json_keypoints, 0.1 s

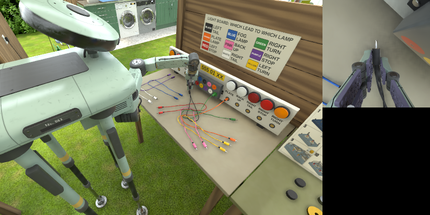R 797 126 864, 15 12 -98, 64 -77 0, 13. Base. Camera 44 -544 1559, 43 60 -68, 81 -59 -1
{"arm": {"points": [779.9, 111.3, 981.4, 787.0, 138.2, 863.5, 807.8, 112.9, 863.6]}, "base": [0.0, 0.0, 0.000]}

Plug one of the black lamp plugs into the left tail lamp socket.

{"arm": {"points": [768.9, 152.4, 1005.8, 786.7, 173.4, 888.6, 796.1, 155.7, 888.6]}}
